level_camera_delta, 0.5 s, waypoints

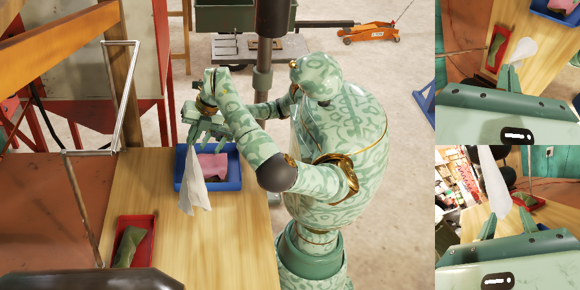R -28 1049 1162, -41 10 -91, -91 0 42, 48. L -75 808 930, -36 93 0, 92 36 14, 2. Base. Camera 1235, 0 66 75, 100 0 0

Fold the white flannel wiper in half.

R500501500 L498501502511467499498 B500500500
